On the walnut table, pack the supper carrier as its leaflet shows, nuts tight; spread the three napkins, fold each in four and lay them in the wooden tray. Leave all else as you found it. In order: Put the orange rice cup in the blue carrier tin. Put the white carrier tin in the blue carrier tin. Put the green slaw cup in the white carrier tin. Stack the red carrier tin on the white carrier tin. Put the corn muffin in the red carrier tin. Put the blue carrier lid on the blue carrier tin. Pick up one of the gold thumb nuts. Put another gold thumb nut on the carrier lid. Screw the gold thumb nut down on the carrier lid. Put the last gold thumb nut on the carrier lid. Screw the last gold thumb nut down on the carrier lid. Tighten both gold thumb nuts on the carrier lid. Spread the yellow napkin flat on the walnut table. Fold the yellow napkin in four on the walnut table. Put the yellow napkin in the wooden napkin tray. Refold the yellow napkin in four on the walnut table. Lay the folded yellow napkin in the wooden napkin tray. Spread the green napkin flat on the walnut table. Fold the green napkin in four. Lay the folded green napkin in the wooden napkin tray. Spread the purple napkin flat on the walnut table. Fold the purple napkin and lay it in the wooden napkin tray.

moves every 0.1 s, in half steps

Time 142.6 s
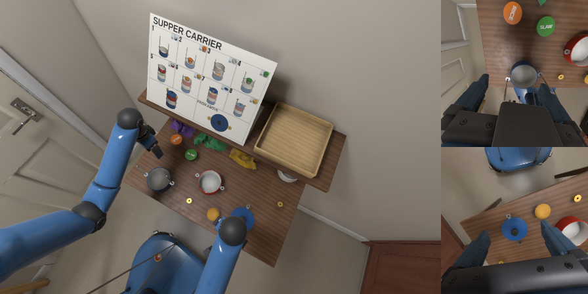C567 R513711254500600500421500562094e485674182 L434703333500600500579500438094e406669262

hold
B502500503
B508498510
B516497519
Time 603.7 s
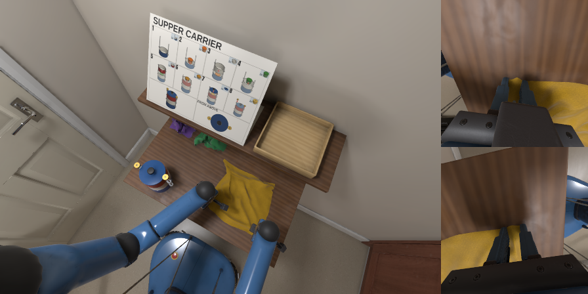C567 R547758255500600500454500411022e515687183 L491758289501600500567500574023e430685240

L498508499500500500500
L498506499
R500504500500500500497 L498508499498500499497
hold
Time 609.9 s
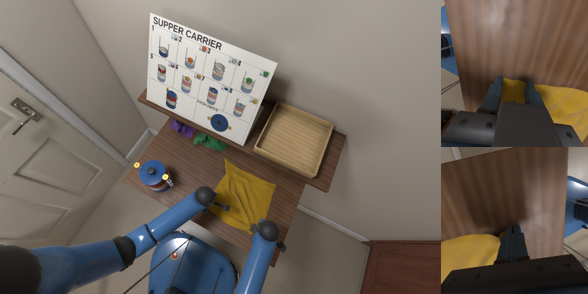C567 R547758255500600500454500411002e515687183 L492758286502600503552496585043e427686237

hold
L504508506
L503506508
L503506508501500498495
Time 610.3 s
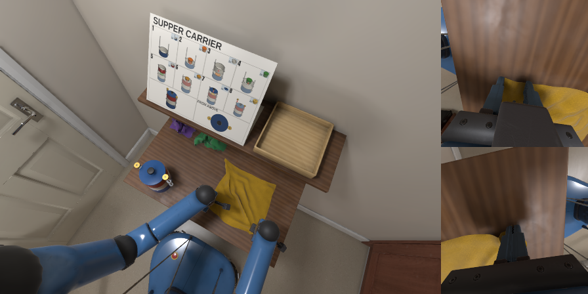C567 R547758255500600500454500411002e515687183 L492758287502600503552496585034e428686238

L504506506
L504506506502500501495
L504508506
L503506508501500498495
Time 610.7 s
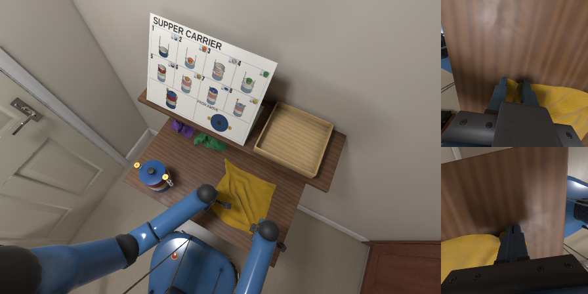C567 R547758255500600500454500411002e515687183 L493758289502600503552496585025e430686239

L503506508
L503508508500500500495
L504508506
L502506505500500500495
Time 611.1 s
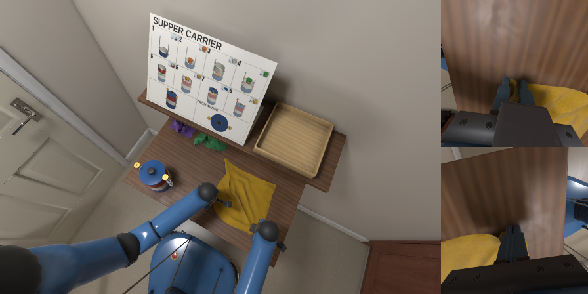C567 R547758255500600500454500411002e515687183 L494758290502600503552496585015e431685240

hold
L499508502503500499495
hold
L498508499500500500497
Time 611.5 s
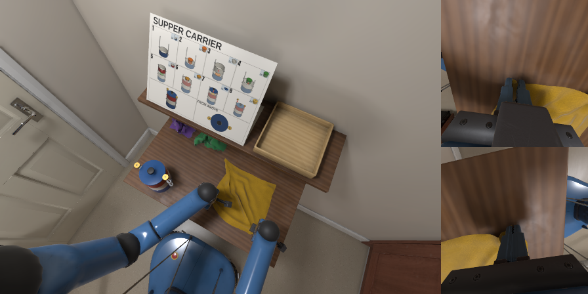C567 R547758255500600500454500411002e515687183 L494758290503600504552495585009e430685240

hold
L498508499499500502497
hold
L496508498500500500497
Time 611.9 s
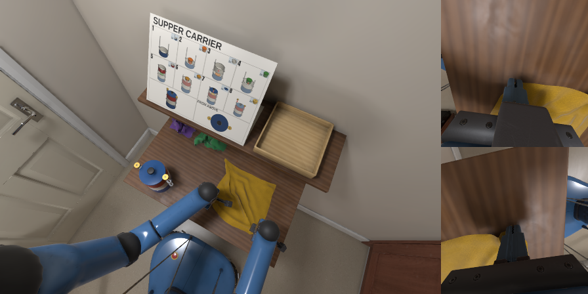C567 R547758255500600500454500411002e515687183 L494758290502600504552496585002e431685240

hold
hold
R499498502 L496506498499500502504
R499494502 L496502498
R500488500 L496494498
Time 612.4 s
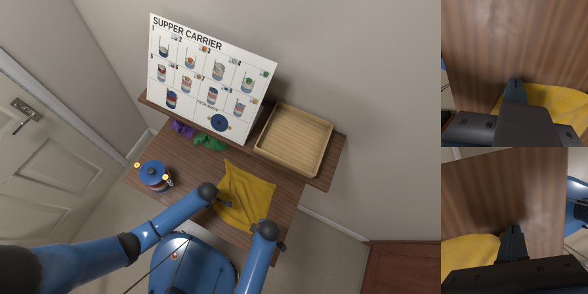C567 R547757255500600500454500411002e515687183 L494758290502600504552496585002e431685240

R500484500 L498486499
R500478500502500501500 L498478499501500498500
R497472501 L498472499
R498464504506500501500 L497464501503500495500
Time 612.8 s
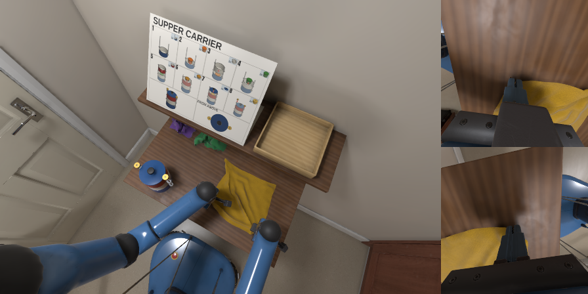C567 R547752256500600501454501411002e515687182 L494753290503600504552495585002e429686239

R497458507511500501500 L496456505504500491500
R495454511514502502500 L493452506506500487500
R496448514519502502500 L490448507507500486500
R495446515521502503500 L488444507508500482500
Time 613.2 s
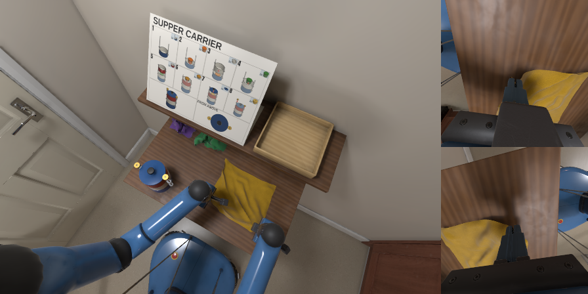C567 R546742258498599512454510412002e513687179 L492743291512599508551487585002e424686235

R492444516522502504500 L489442508509500480500
R494444517522502504500 L489442508508500482500
R494444517522502504500 L489444508508500482500
R494444517522502504500 L489444508509500480500
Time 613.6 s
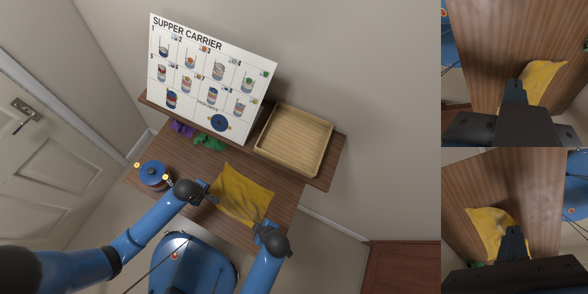C567 R545729262496596529452523416002e511686175 L490730293526595515549474583002e418687230

R495444515522502504500 L489442508509500480500
R494444513522502506500 L491442505507502481500
R494444508521502508500 L492444503507504481500
R494446504519502507500 L494448499508504482500
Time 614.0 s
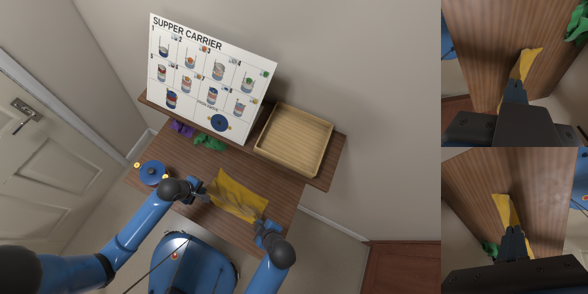C567 R544718264493590542450533420002e509686172 L488719294539590519545463581002e414686225

R496448500518500508500 L495450496508506482500
R496450498517500510500 L498450495507506481500
R497452496515500509500 L498450495507506481500
R497450496515500511500 L498450495507508481500
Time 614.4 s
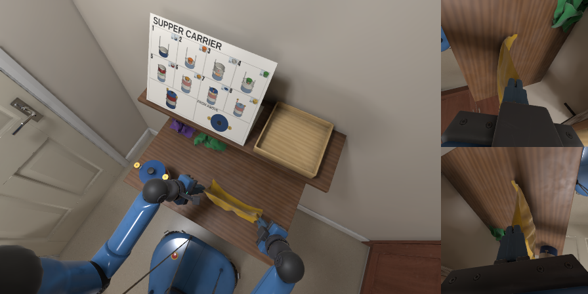C567 R543707264488583554446540426002e507686171 L487707294552582522543452577002e411686220

R495450496516502512500 L496450494507508481500
R497450496516502512500 L496450494508508482500
R496450494515500509500 L496448494508508484500
R496450494515500509500 L497450492506508483500
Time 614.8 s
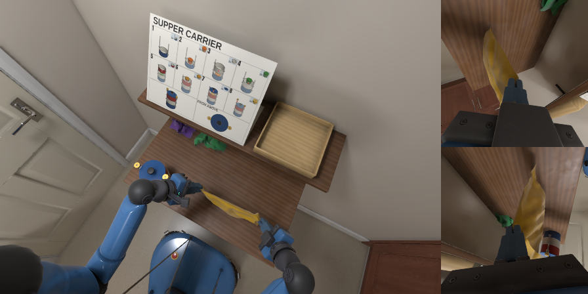C567 R542694263481574565442545432002e505686171 L486694292565572523540441571002e410685216

R496454494515500511500 L495454491504508482500
R495462491512500512500 L493462490503508484500
R494470489507500512500 L494470489501508487500
R492482485504498511500 L492482483500508491500
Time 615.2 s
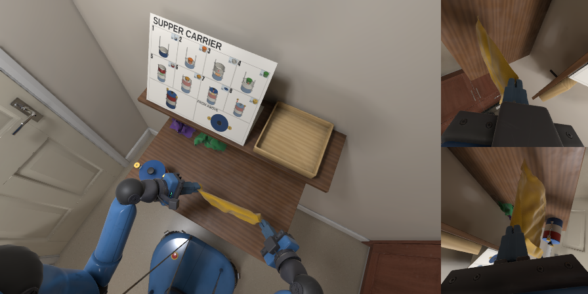C567 R541686261475566571438545436002e504686172 L485686290575563521536435567002e410685213

R491492482501496512500 L490494480496510494500
R490500480500496513500 L489500477494512495500
R489504477499496513500 L489504477494510495500
R487504476497496512500 L487506476493510497500
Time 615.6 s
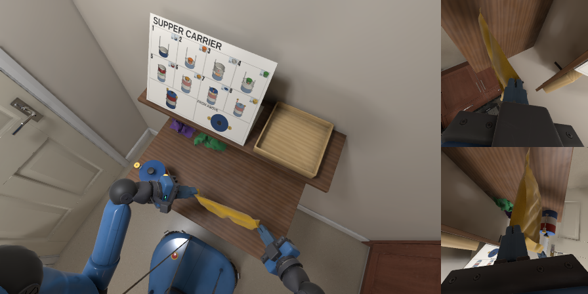C567 R538685257467563570436540434002e502685172 L483685285579560512538436566002e411684210

R487504476496496514500 L487506476493512497500
R489506477496496514500 L488504479493512497500
R490506478497496512500 L488504479495510497500
R491504481498496510500 L491504482495508497500
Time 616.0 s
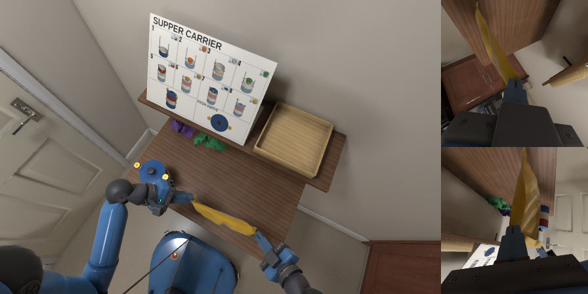C567 R536686252459561568435532432002e500685172 L481686280581559504542438566002e412683208

R493504486497498507500 L492502485495506497500
R496504489497498505500 L493502490496506498500
L495502496
R499500497499500502500 L496500498
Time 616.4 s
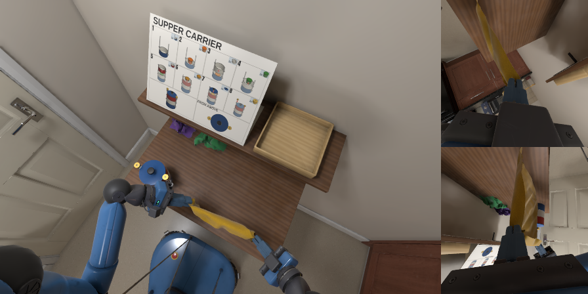C567 R534687249455560566435528430002e499685172 L479687277582557498544439566002e412683207

R501500498
hold
hold
hold
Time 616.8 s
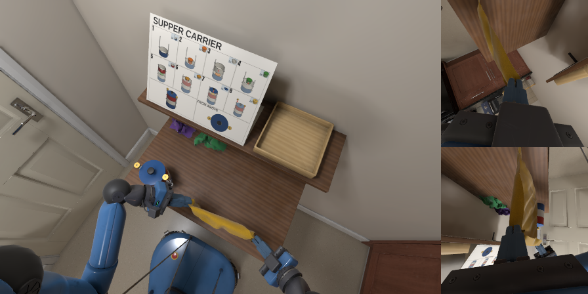C567 R534687249454560566434527430002e499685172 L479687277582557498544439566002e412683207

hold
hold
hold
hold
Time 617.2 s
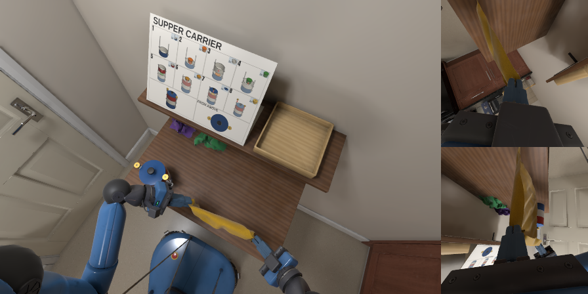C567 R534687249454560566434527430002e499685172 L479687277582557498544439566002e412683207

R502502501 L499504502
R504506502499500497500 L501508503501500503500
R505512504500500496500 L500512504500498504500
R505518504498502495500 L501518507502496505500
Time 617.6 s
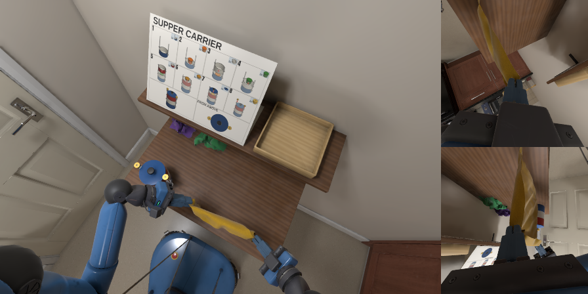C567 R534688250455561566435528429002e499685172 L479689278581558499545440566002e412683207

R505526504497502492500 L501524507504496506500
R507530508498502490500 L502528510503496508500
R507532512498502490500 L505532513503494508500
R510534516496502489500 L507536519502494510500
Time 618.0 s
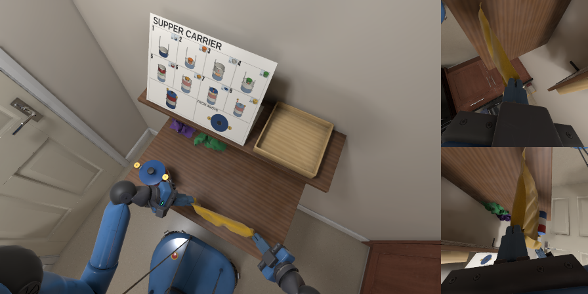C567 R535695251460564565436531430002e498684170 L480695279578562502545441567002e410683206

R514538522494502489500 L510538525503492512500
R518538528495504487500 L514538531505492513500
R521540532494504484500 L517540534505492513500
R521542534494502484500 L519540535503490512500
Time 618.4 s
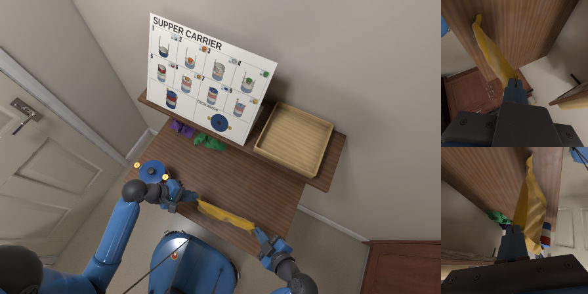C567 R539703257468571563438534430002e501685169 L483703286572569508547443568002e410684211

R522540537494502484500 L520540538503490512500
R522540537494504484500 L520540538505490513500
R521540536492504483500 L520540538505490513500
R521540536492502483500 L518540537505490513500
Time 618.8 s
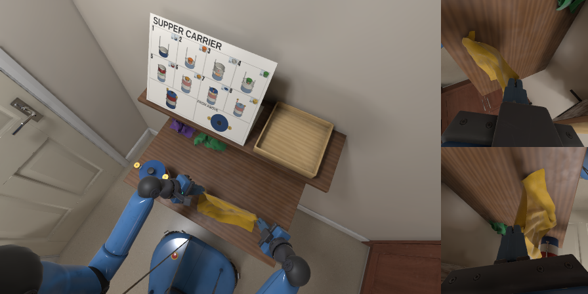C567 R543712265476576560441538429002e506686172 L487712293565575514547446570002e411685218

R521540534494502484500 L519540535505490513500
R523540535494504484500 L521540536505490513500
R521538536494504484500 L520540538503490512500
R521538536493502486500 L518540537503490512500
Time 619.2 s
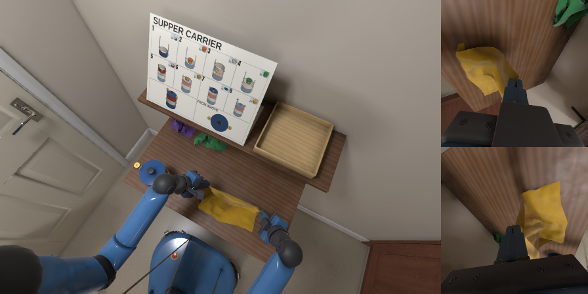C567 R548722274489582556445542428002e510686176 L492722302554581522547449572002e415686225

R521540534491502487500 L519538535501492512500
R521540534490502489500 L520538533501492512500
R520538533490500489500 L519538535500492513500
R520538533489500490500 L519540535499494513500
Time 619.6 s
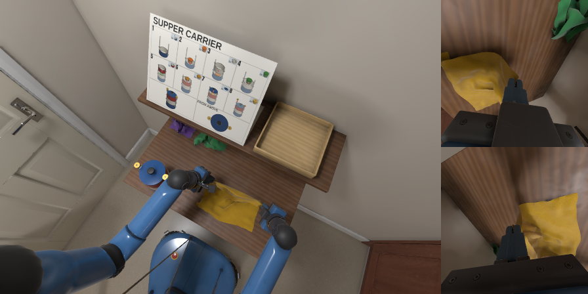C567 R553731282497587550448541425002e515687183 L496731310545586525548453574002e420687233

R520538533488500492500 L519540535499494513500
R521538534488500492500 L520538533499494513500
R521540534489502490500 L520538533497494512500
R520540533489502490500 L520538533497494512500
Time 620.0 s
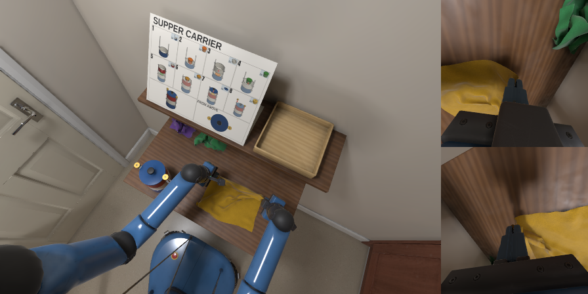C567 R558740289502591542450537422002e520686193 L501740318535590525548459578002e428685242

R518538533488500492500 L518536533499494513500
R519534531488500492500 L518534533499494513500
R519532531488500492500 L519532531498494510500
R517530530490500493500 L517530530498496510500
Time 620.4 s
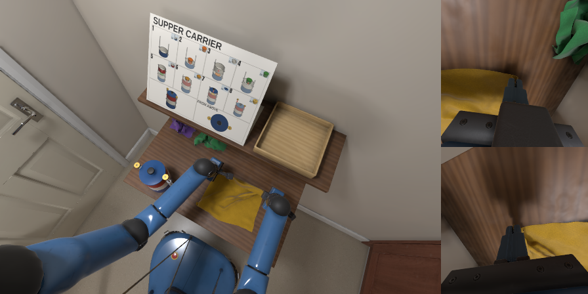C567 R562748297508594533452533419002e525683204 L505748325526593525548465580002e437682252

R516524527494500495500 L514524526498498508500
R513518524495500497500 L512518526499498506500
R511514523496500498500 L511516523500498504500
R510514520496502498500 L510514520
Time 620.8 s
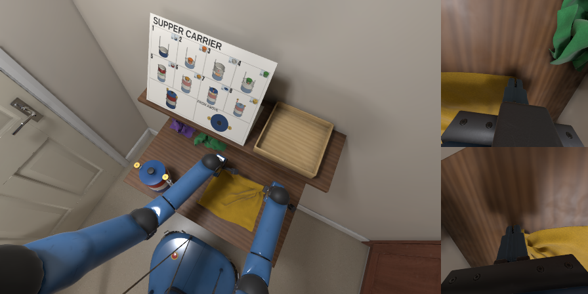C567 R565753302510595529453530417002e528680213 L508753331521595525548468581002e444678259

R509512518 L509510518499500502500
R508506515498500499500 L507508514498500504500
R507504510 L504504511
R502504505 L504502506
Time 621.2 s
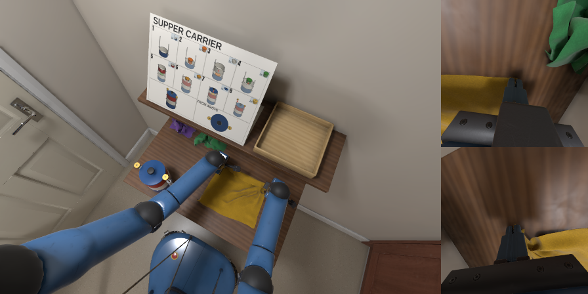C567 R567755306511596527453529417002e530677219 L510755335519595524549470582002e448675264

hold
R500500500 L500500500
hold
hold
hold
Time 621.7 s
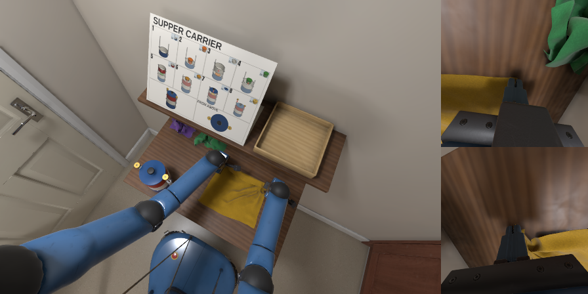C567 R567755306511595528453529417002e530677219 L510755335519595524549470582002e448675264

R500500500498500499510 L500500500500500500510
hold
R500500500500500500500
hold
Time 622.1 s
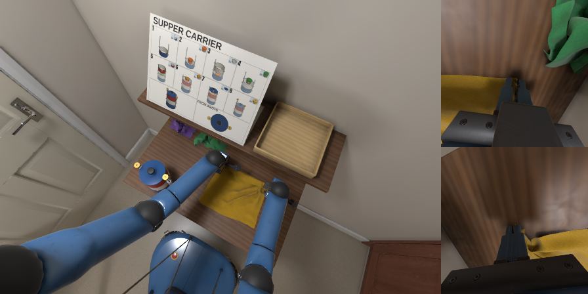C567 R567755306511596527453529417002e530677219 L510755335519595524549470582012e448675264

hold
hold
hold
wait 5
R501498503503500499500 L502500501503500499500
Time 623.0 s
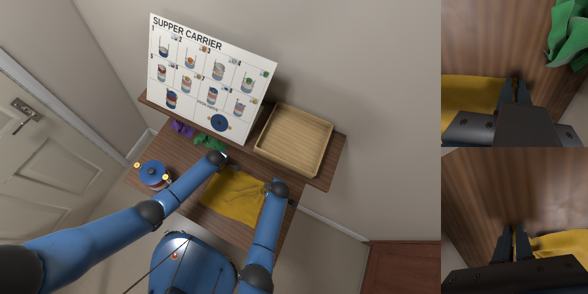C567 R567755306511596527453529417012e530677219 L510755335519595524549469582012e448675264

R504498506 L503500504
R503500508504500497500 L504500506504500497500
R504500511506500496500 L506498511506500496500
R504500511505500498500 L506500511506500496500
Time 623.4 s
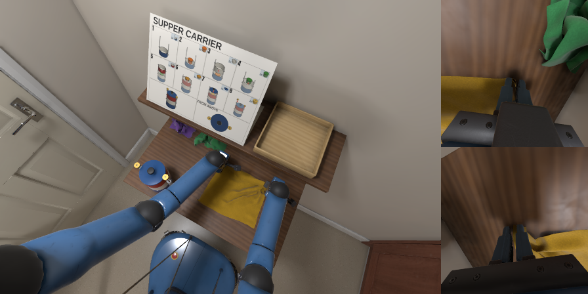C567 R568755308513594531453533418012e530677219 L511755337521594528548465580012e448675264

R507500512505500498500 L507500512506500496500
R507500512506500496500 L507498512506500496500
R506500511506500496500 L506498511506500496500
R506498511508500497500 L506500511506500496500
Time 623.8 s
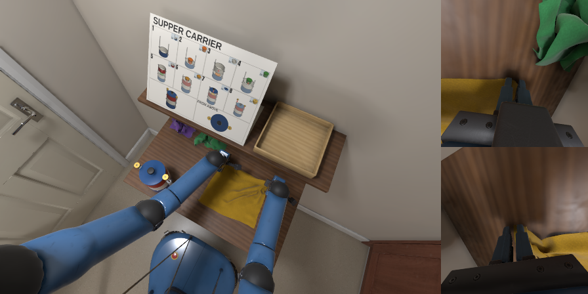C567 R569755311515593534454537419012e531676220 L512755339523592531547461579012e449675265

R506498511508500497500 L506500511506500496500
R506500511506500496500 L507498512506500496500
R505500513506500496500 L507498512506500496500
R505498513506500496500 L507498512506500496500
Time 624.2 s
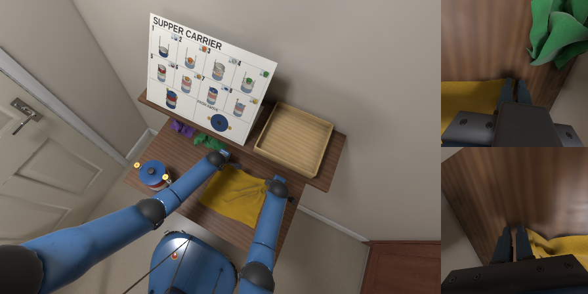C567 R571755314517590540455543422012e531676221 L514755342526590536546456577012e449674265

R506498511506500496500 L507498512506500496500
R506498511506500496500 L507498512506500496500
R507498512506500496500 L506500511506500496500
R506498511506500496500 L506498511506500496500
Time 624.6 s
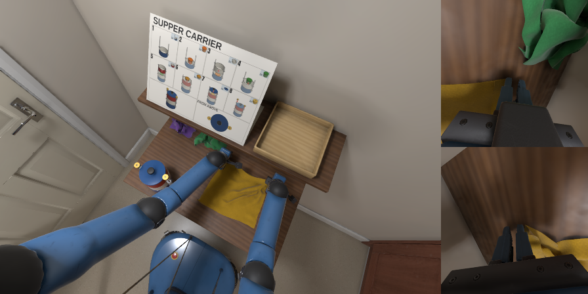C567 R572755317520588544456548424012e531676222 L516755345528587540545451575012e450673266

R504494511505500498500 L505494509504500497500
R503490508 L504490506
R504482506 L502484505501500498500
R503478504 L503478504
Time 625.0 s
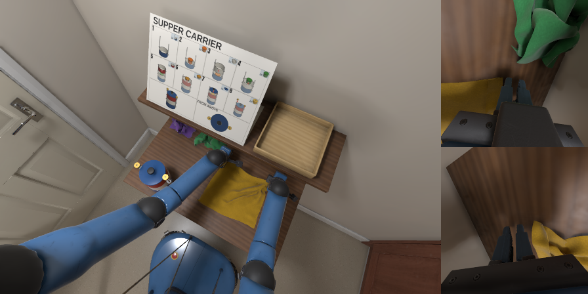C567 R573753318520587545457549425012e531675222 L516753347530586541544449574012e450673267

R502478501 L501476503500500500500
R502478501 L502476501499500502500
R501478503 L501478503
R500478504497500501500 L501480503
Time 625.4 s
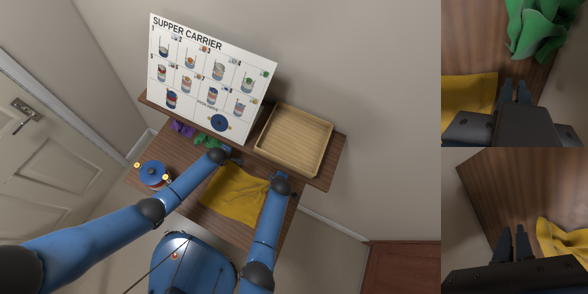C567 R573748319520587545456549424012e531676221 L517748347529586541544450574012e449674266

R501484503 L501486503
R501490503 L502492501
R500496500 L502494501
hold
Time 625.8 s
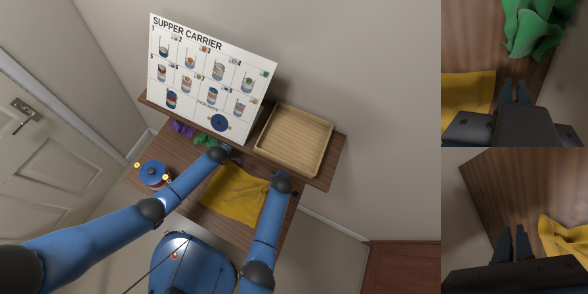C567 R573746319520588544456548424012e531676222 L517746348529586541544450574012e449674266

hold
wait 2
R500498500e499508497 L500498500e500506500
Re498518495 Le498516499
Re498526495 Le497526496
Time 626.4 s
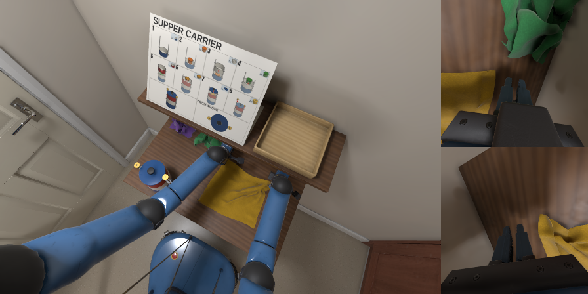C567 R573746319520587544456548424012e531677221 L517746348529586541544450574012e449676265

Re498532495 Le495532496
Re496536494 Le495536496
R500498500e498540495 Le497538496
Re498542495 Le497540496
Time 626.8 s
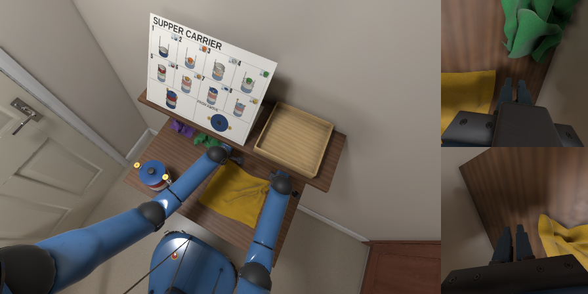C567 R573745319520587544456548424012e531685220 L517746348529586541544450574012e448684264

Re497542496 Le499542497
Re499542497 Le498542499
Re498540499 Le500538500
R500500500e500536500 Le502534501
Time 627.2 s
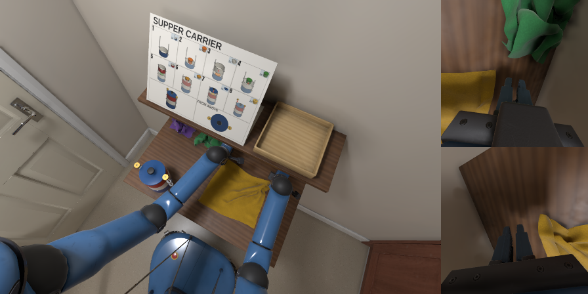C567 R573745319520587544456548424012e530694219 L517746348529586541544450574012e447693264

Re500530500 Le502530501
R500500500e500526500 L500500500e501524503
R500500500e500520500 Le501518503
Re500512500 L500500500
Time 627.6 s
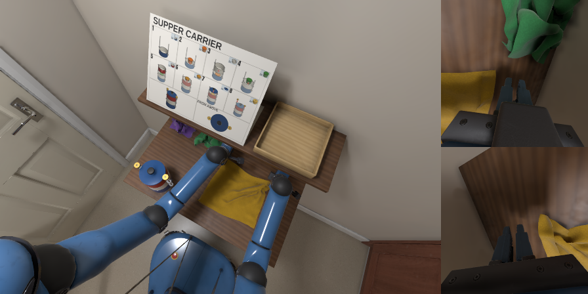C567 R573746319520587544456548424012e530700220 L517746348529586541544450574012e447699264

hold
hold
hold
hold
R497500496 L499500497497500501500
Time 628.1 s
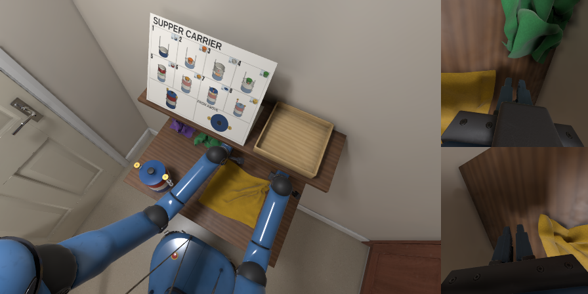C567 R573746319520588544456548424012e531700220 L517746348529586541544450574012e447699264

R494500493497500501505 L498500495495498502500
R492500489492500503500 L495502491493498506500
R486500487489500506510 L495502487489498508500
R481500480486498507500 L495502482487496509500
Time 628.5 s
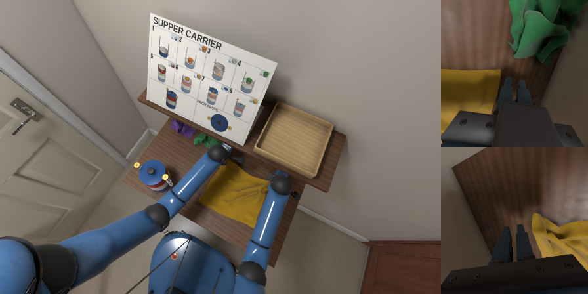C567 R571746317518590540455543422013e530700220 L516746346525590536545456578012e449698265

R478500476481498507515 L493502477484496510500
R475500473481498507500 L492502474483496512500
R475500473481498509506 L492502474482496514500
R475500473479498508500 L491502476481496513500
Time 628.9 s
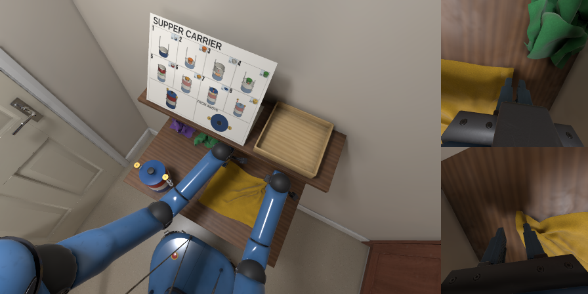C567 R565746311511596525455528415034e530700221 L515747340515596524546472584012e451696267

R476500476481498509504 L493502477482496511500
R480504477483498508500 L492506479483498512500
R483506479484500506500 L493508481486498511500
R486510482486500507500 L494512484488498507500
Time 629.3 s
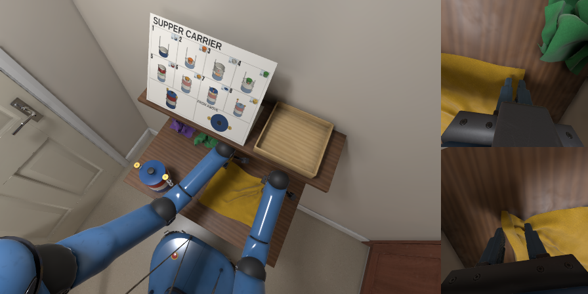C567 R561747306506599513454514412038e530698224 L513749335506599512546486588012e455693270

R488512488489500506500 L495516487491498505500
R493514492489500504500 L497518492494500504500
R494516493491500505500 L497520492494500504500
R496514494494500504500 L498518495495500502500
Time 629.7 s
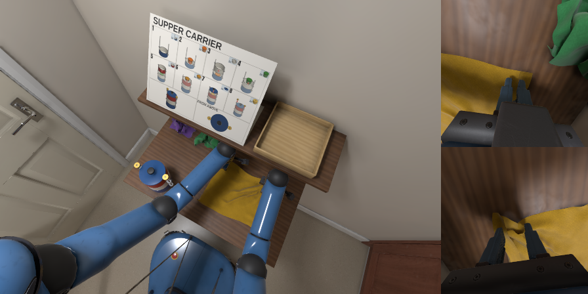C567 R560750304503600505454506412038e531697226 L512753334503600507546492589012e456692271

R498510495495500502500 L498514495495500502500
R497506496 L499508497
R499504497499500502500 L499504497
hold
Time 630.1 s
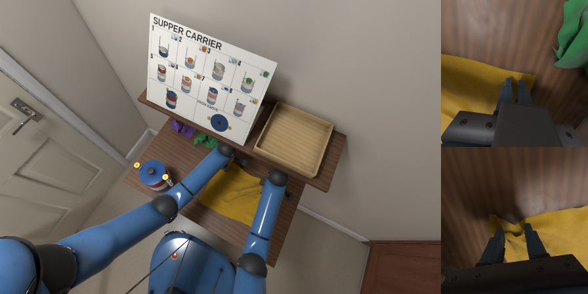C567 R559752303502600503454504411038e531697226 L512755333503600505546494589012e456691271

R500500500
L500500500
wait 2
R500502500 L500500500
R500506500 L500502500
